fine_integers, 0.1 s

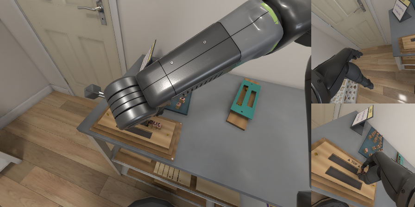R 435 -49 55, 0 0 -100, 86 -51 0, 7, tips 16 30 124, 16 60 125, 6 45 63, -10 43 56, -22 41 51. L 385 334 276, 0 0 -100, -100 0 0, 96, tips 15 12 123, 21 -106 124, 4 -106 125, -13 -107 122, -28 -104 102. Base. Head -12 35. Camera 198 -16 405, 64 -17 -75, -20 -98 5
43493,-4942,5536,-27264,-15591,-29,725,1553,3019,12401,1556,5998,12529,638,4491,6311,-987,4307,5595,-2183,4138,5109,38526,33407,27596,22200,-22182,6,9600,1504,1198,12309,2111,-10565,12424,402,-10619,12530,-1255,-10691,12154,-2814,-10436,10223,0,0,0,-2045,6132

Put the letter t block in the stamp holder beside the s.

43447,-5198,5176,-27267,-15587,-23,0,1666,4367,12020,1757,4718,12109,629,4443,6334,-996,4328,5564,-2135,4116,5167,38503,33397,27610,22200,-22181,4,9600,1502,1198,12309,2112,-10565,12424,402,-10619,12530,-1257,-10691,12154,-2816,-10436,10223,-22,-12,1,-2022,6108
